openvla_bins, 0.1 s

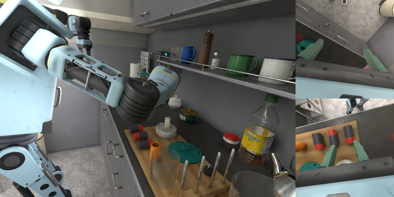R -10 82 708, -45 88 13, -38 -33 86, 46. L -391 -237 953, -8 94 32, -66 -29 70, 110. Base. Camera 402, 8 -94 -32

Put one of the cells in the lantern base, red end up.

127 132 133 127 128 129 107 128 128 128 128 128 128 255 128 128 128
